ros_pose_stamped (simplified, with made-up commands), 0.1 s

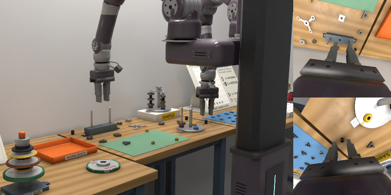R 291 -276 54, 1 0 -100, 50 87 0, 31. L 492 182 152, 0 -1 -100, 0 100 -1, 30. Base. Camera -790 1201 446, 70 -70 -17, -71 -71 0
right_pose: {position: {x: 0.2906, y: -0.2765, z: 0.0542}, orientation: {x: 0.258, y: 0.966, z: 0.001, w: 0.006}}
right_gripper: {position: 0.0313}
left_pose: {position: {x: 0.4921, y: 0.1816, z: 0.1523}, orientation: {x: 0.002, y: 1.000, z: -0.005, w: 0.002}}
left_gripper: {position: 0.0298}
base: {forward: 0.0000, left: 0.0000, turn_left: 0.000}

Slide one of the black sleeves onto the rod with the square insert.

right_pose: {position: {x: 0.2907, y: -0.2763, z: 0.0542}, orientation: {x: 0.258, y: 0.966, z: 0.001, w: 0.005}}
left_pose: {position: {x: 0.5125, y: 0.2145, z: 0.1467}, orientation: {x: 0.001, y: 1.000, z: -0.001, w: 0.005}}
base: {forward: -0.0001, left: 0.0000, turn_left: 0.000}
